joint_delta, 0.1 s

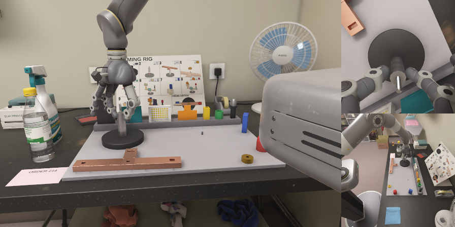R joints -6 53 20 80 -35 57 -18, 685 215 108, 3 2 -100, 83 56 4, 25, tips 0 -26 176, 30 95 176, 0 22 178, -30 95 176. Torso joints 752. Camera -33 357 330, 87 -39 -30, -42 -91 -2

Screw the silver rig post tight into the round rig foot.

R500500500500499500498506t500496500i500500500m500502500r500500499
